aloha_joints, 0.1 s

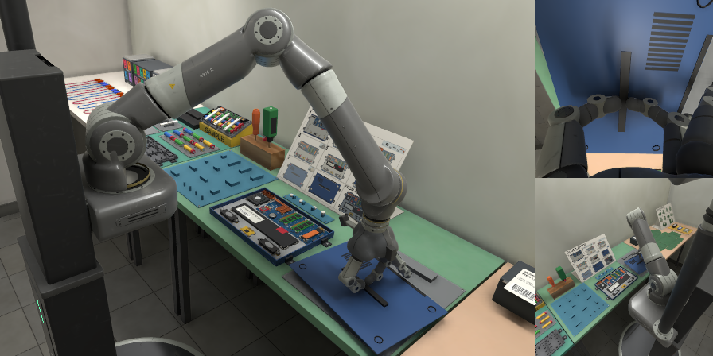R joints 19 54 -36 96 32 51 -85, 479 -407 30, 4 0 -100, 99 -10 4, 6, tips 0 -16 159, 30 127 155, 0 13 161, -30 115 165. Torso joints 784. Base. Camera -224 -868 737, 56 68 -47, 79 -61 5
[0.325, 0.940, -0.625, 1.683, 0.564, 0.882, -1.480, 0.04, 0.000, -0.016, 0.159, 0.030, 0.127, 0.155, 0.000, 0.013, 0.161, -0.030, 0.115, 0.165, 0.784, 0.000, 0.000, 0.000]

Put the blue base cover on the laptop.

[0.321, 0.930, -0.631, 1.685, 0.553, 0.892, -1.476, 0.00, 0.000, -0.005, 0.151, 0.030, 0.126, 0.155, 0.000, -0.006, 0.148, -0.030, 0.118, 0.164, 0.784, 0.000, 0.000, 0.000]
